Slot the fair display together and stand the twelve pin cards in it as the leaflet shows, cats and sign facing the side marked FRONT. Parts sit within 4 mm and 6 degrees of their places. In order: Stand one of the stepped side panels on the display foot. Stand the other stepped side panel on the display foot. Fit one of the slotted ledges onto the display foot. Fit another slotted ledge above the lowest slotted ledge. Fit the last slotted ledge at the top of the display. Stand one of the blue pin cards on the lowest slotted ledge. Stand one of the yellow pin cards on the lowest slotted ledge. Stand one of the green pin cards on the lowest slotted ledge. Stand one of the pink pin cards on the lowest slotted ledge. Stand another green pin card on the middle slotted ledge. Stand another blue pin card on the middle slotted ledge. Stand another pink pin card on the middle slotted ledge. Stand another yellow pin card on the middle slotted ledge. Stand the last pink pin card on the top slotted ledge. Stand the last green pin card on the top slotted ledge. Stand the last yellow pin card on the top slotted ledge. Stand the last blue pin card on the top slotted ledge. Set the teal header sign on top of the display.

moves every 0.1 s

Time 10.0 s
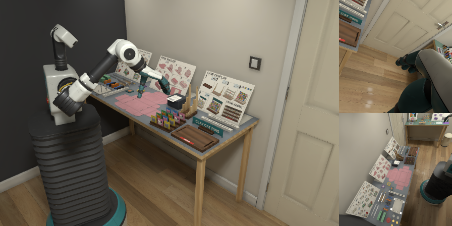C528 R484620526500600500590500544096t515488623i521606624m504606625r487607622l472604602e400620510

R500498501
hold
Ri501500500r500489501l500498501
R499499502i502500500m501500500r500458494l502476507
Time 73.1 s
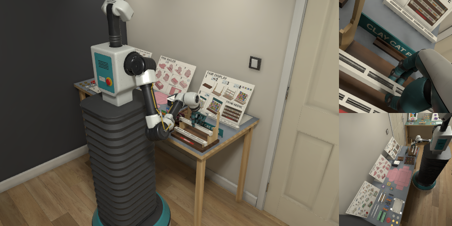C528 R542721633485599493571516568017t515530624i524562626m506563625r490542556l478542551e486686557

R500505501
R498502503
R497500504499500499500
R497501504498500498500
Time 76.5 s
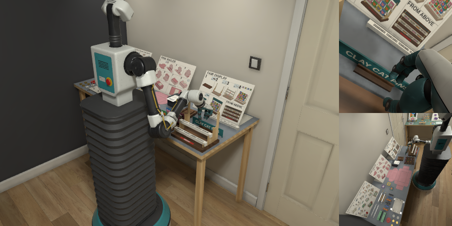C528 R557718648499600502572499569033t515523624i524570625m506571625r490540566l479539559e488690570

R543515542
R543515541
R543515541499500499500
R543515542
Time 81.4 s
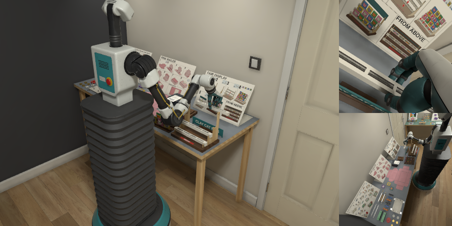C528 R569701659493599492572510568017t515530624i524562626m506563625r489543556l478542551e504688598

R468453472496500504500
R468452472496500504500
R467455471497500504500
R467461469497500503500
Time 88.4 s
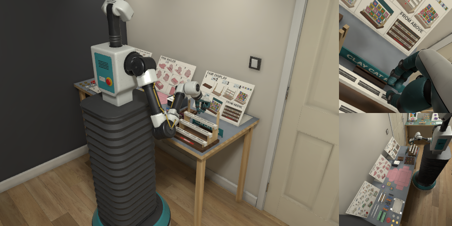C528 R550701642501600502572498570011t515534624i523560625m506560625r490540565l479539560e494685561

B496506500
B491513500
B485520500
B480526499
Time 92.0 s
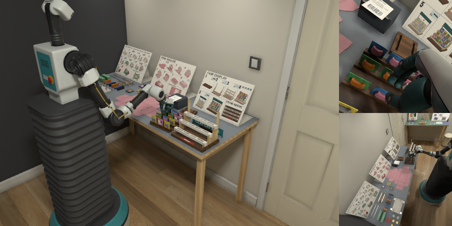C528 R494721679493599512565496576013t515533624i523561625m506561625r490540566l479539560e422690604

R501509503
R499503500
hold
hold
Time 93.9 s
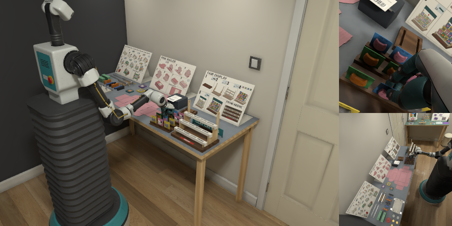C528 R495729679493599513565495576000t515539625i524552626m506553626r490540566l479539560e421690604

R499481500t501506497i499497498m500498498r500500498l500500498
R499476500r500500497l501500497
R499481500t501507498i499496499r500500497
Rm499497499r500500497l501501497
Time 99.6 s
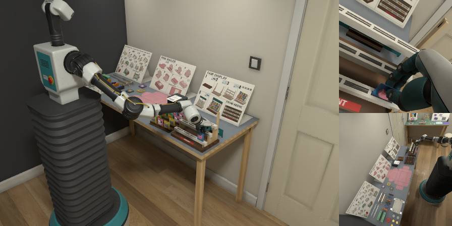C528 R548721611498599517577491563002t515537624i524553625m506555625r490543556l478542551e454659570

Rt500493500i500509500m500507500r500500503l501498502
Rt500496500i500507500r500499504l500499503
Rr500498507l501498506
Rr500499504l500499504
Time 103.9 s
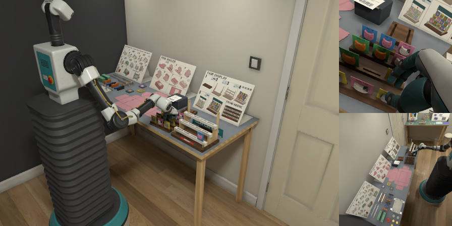C528 R497725659477594526565495576013t515533624i524561625m506561625r490540566l479539559e432681575

R500514500
R500513501t500504500i500494500m500495500
R500508500t500504500i500494500m500495500
R500502500t500504500i500494500m500495500
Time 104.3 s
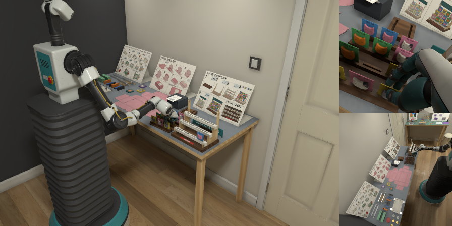C528 R498730659477594526565495576001t515538624i524554626m506554626r490540566l479539559e431682577

R499494500t500504500m500495500
R499489501t499500500m500499500
R499481501t500505498i499497498m500498498r500500499
R499477500t501507497i499497498r500500497l500500497
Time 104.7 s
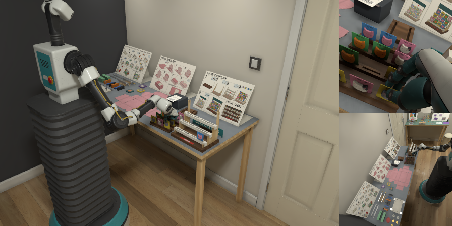C528 R498725659477594526565495576000t515538624i524551625m507552625r490540565l479539559e432682576

R499481500t501508498i499496499m499497499
Rm499496499r500500497
Rr500500497l501501498
Rl501501498
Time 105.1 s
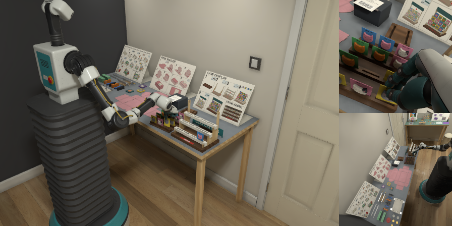C528 R497722659477594526565495576000t515539625i524551626m506552626r490540561l479540555e433680574

Rr500501497l500501498
R500494500t501510497i498495498m500495498l500500498
R501486499500500499500t501511496r500501497l500500498
R507479493499502498500m500495497l500501498
R518478482499503498500r500501498l500501498
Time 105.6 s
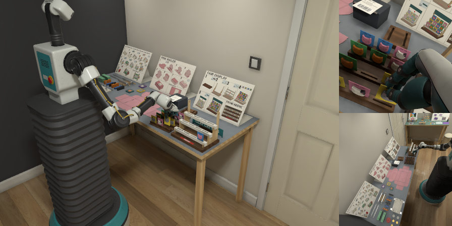C528 R499718658479594526566494575000t515539624i524551626m507551626r490541558l478541552e435678572

R530482471499504498500
R539488464498504497500
R542492461498505497500r500501499
R542494461498505497500
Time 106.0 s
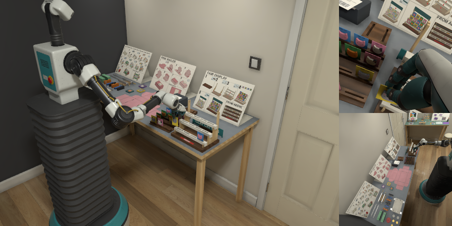C528 R512714645483595525569494572000t515539624i524551626m507551625r490542557l478541551e443667563

R542494461499505497500
R542494461499504497500
R541495461498504497500
R538497464498504497500
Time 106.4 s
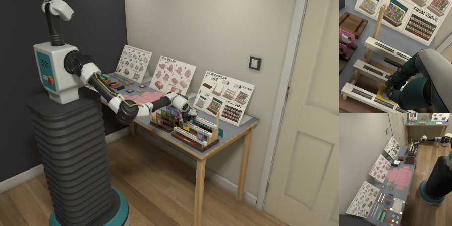C528 R527712632487596524573493568000t515539624i524551626m507551625r490542556l478541551e449658560

R530502472498504497500
R517509483
R506511493
R500507499
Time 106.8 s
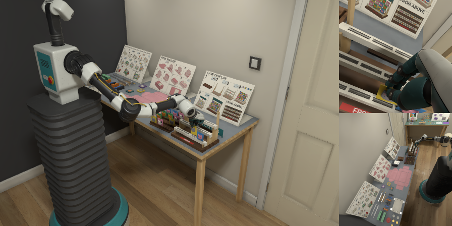C528 R538715622491597523575492565000t515539624i524551626m507551625r490542556l478541551e451658563

R499501501
hold
hold
R499499500500500500500
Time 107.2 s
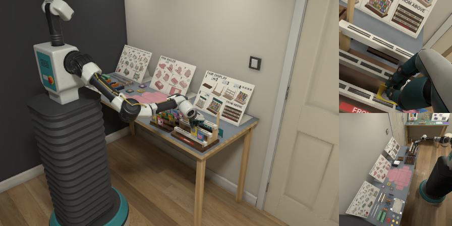C528 R538716622491597523575492565000t515539624i524551626m507551625r490542556l478541551e451659564

R499500499
R498501500
R498502500
R498503500
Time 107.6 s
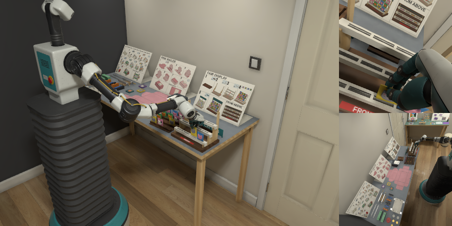C528 R538717622491597523575492565000t515539624i524551626m507551625r490542556l478541551e451659564

R499503500501500500500
R498501502
R497499503
R496498503
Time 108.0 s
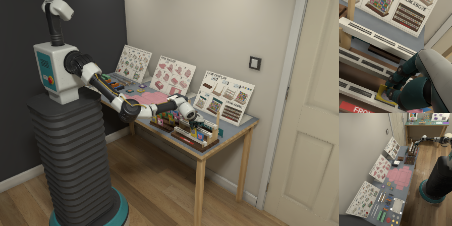C528 R538718622491597524575491565000t515539624i524551626m507551625r490542556l478541551e451660565

R496498502500500501500
R499500500502500503500
R502501497505500505500
R503503496506500505500
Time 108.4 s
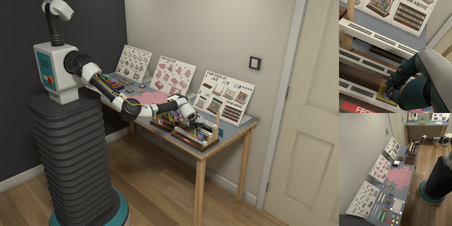C528 R538719622486595528576492565000t515539624i524551626m507551625r490542556l478541551e452660566

R502504497505500504500t502510497r500501499
R501505498503500503500
R500504498502500502500
hold
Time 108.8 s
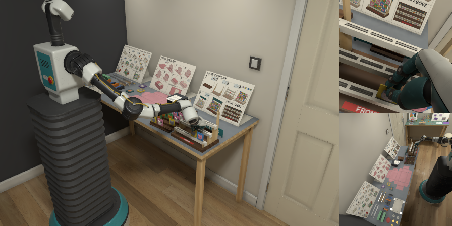C528 R539721621483593532576492565000t515539624i524551626m507551625r490543556l478541551e454660570

hold
hold
R499499500t501505498i500498499m499498499
R499498500t500499500i500499500m500499500
Rt500498500i500502500m500502500
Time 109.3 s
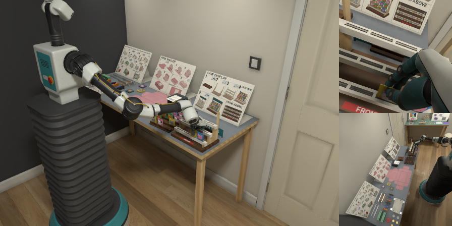C528 R539721621483593532576492565000t515538624i524552626m507552625r490543556l478541551e454660570

Rt500496500i500505500m500504500
Rt500492500i499511500m500510500r500499502l500499501
Rt500492500i501513499m500508500r500496503l500499504
Rt500498500i500508499r500499505l500499503
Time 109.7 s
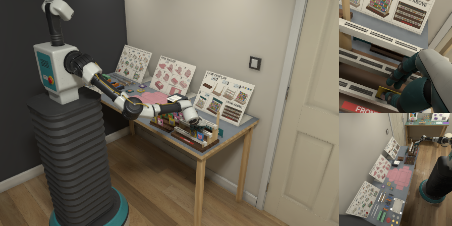C528 R539721621483593532576492565014t515531624i523559626m507560625r490541557l478541553e454660570

Ri500502499r500499504l501499505
Rr499501505l501499504
R497497501l501499504
Rr500500503l500500502
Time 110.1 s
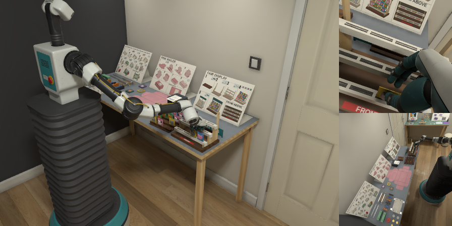C528 R539721621483593532576492565014t515532624i523561625m507561625r490541563l479539558e454660570

R498497500l500500501
Rr500500502l500500501
Rr500499501
hold
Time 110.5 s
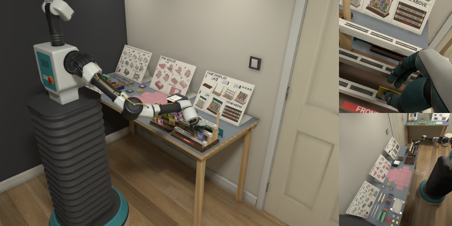C528 R539721621483593532576492565014t515532624i523561625m507561625r490540566l478539560e454659570

R498493501
R498485501
R493479506500499500500
R484480517500498500500
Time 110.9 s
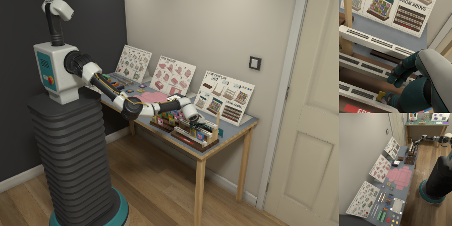C528 R537716622482593532576492565014t515532624i523561625m507561625r490540566l478539560e453658567

R474486530499497500500
R467495539499496500500
R462501545
R461503547500497501500
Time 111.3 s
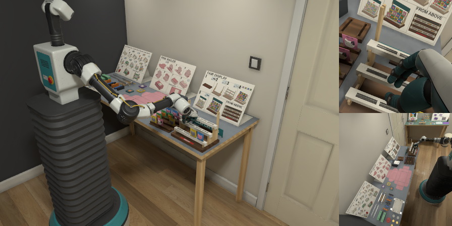C528 R525715637481594530573493568014t515532624i523561625m507561625r490540566l478539560e449661564

R460503548500497501500
R461503547500497500500
R461503546500497500500
R461503547499497500500
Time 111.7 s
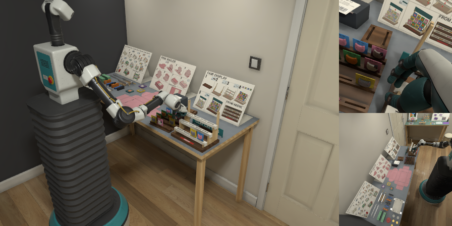C528 R510716655479594529570494571014t515532624i523561625m507561625r490540566l478539560e442673571

R461503546499497500500
R461504547500497500500
R462504546500497500500
R461504547500497500500
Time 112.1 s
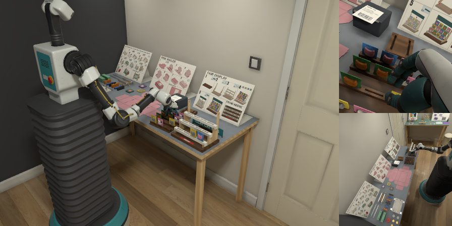C528 R496719672478594527567494574014t515532624i523561625m507561625r490540566l478539560e432684587

R462503545499497500500
R464504543
R471507534499498500500
R482512521
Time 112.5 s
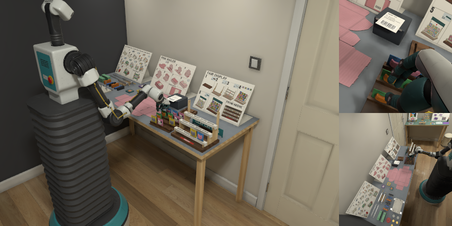C528 R484721687477594526565495576014t515532624i523561625m507561625r490540566l478539560e420690604

R491511509
R497506502
hold
hold
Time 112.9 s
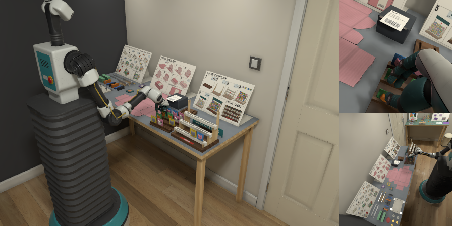C528 R483724689477594526565495576014t515532624i523561625m507561625r490540566l478539560e418691606

hold
R499504500
R500511500t500505500i500496500m500495500
R501515500
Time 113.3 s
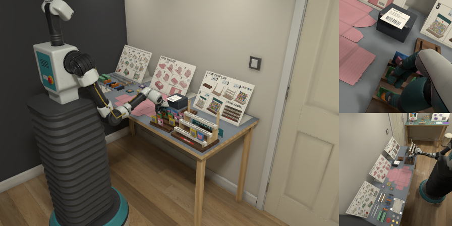C528 R483727689477594526565495576010t515535624i524559625m507559625r490540566l478539560e418691606

R501513500t500505500i500496500m500495500
R500507500t500505500i500495500m500495500
R499501500t500504500m500495500
R499495500t500505500i500495500m500495500
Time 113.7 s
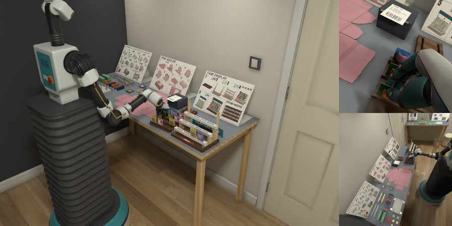C528 R483730689477594526565495576000t515539625i524554625m507553626r490540566l478539560e418691607

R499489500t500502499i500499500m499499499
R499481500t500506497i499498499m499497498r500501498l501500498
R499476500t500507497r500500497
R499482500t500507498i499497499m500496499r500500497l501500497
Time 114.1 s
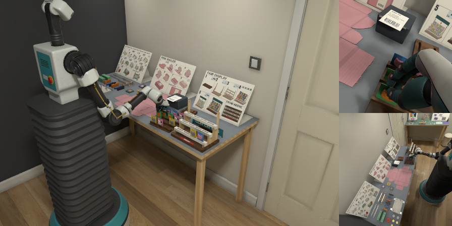C528 R483723689477594526565495576000t515541624i523554625m506553625r490540563l479539558e418691606

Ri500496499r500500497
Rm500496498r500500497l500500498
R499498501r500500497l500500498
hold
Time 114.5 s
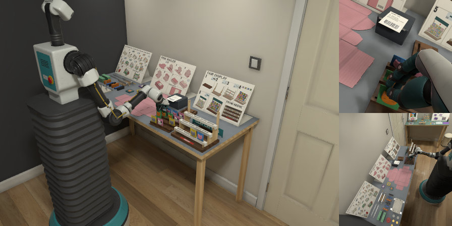C528 R483722689477594526565495576000t515541624i524553625m507552625r490540560l479539555e419691606

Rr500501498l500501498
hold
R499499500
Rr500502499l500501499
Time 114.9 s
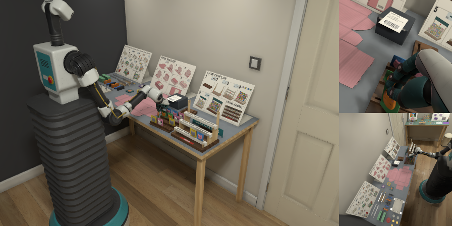C528 R483722689477594526565495576000t515542624i524552625m506551625r490541559l478540553e419691606

hold
hold
R504497494t500508498i499497499m499496499
R511495485500501499500t500509497r499500499l500500499
R520493473500503499500m500495498
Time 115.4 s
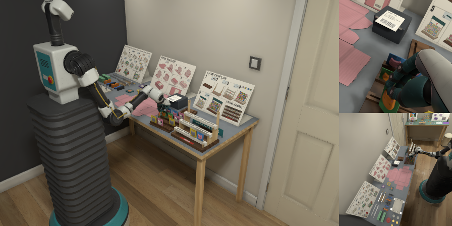C528 R486722685478594526566495575000t515543624i524552625m506551625r490542557l478541552e420690604

R526492465500504499500i499496499r500501498l500501499
R532491458500505499500
R534489456500505499500i499496498
R535489454500505499500t500509497
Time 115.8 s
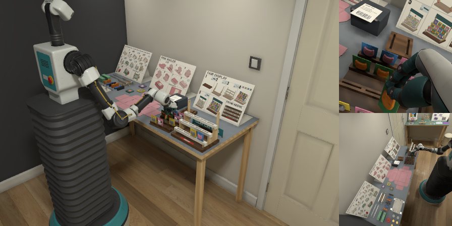C528 R499719669481594527570494571000t516543624i523551625m507551625r490543556l478542551e430686588

R534489455500505499500
R534489454499506499500
R535489454499506499500
R535489455499505499500
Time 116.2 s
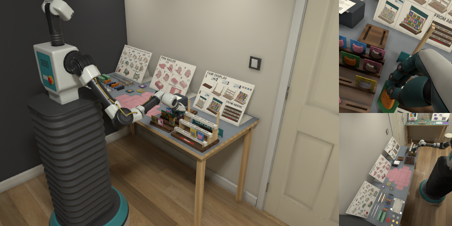C528 R513715651484595528575494566000t516543624i524552625m507551625r490543556l478542551e439675572

R535490455500505499500
R533491458500505498500
R529494462499505498500
R520502474
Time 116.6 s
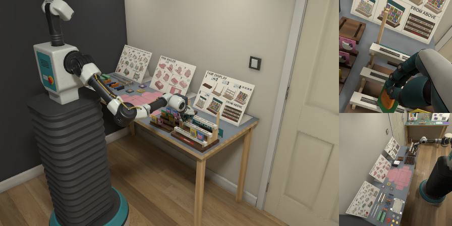C528 R525713635488595528579492561000t516543624i524552625m507551625r490543556l478542551e446663561

R509509487500502500500
R502509496
R500504500
hold
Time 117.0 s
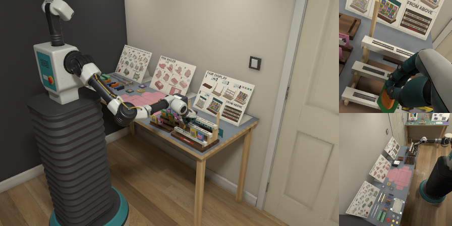C528 R527716633487595529580492560000t516543624i524552625m507551625r490543556l478542551e446663561

hold
hold
R498490501
R495483502500499499500
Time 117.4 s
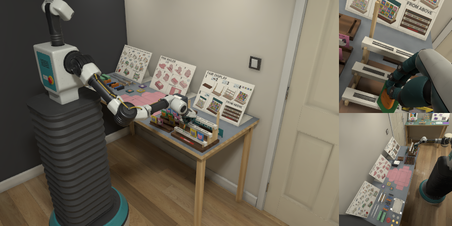C528 R527714634488595529580492560000t516543624i524552625m507551625r490543556l478542551e446662561

R485482504501494498500
R473489508503489498500
R464494511505485497500
R459497513506483496500
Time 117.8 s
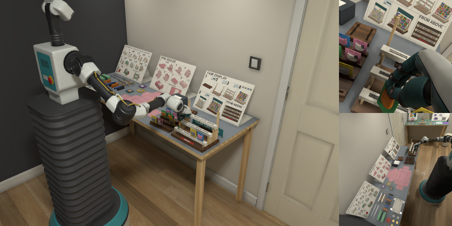C528 R517711637487594531570487570000t516543624i524552625m507551625r490543556l478542551e446656554

R457498513506483496500
R456498514505482496500
R456498515505482496500
R457498515506482496500
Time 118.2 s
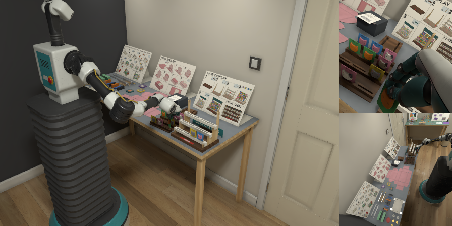C528 R500710642485593534550478583000t516543624i524552625m507551625r490543556l478542551e446650548

R459499513506483497500t498508497m499495497
R464499512505485497500
R472498510503488498500
R480498508502492499500
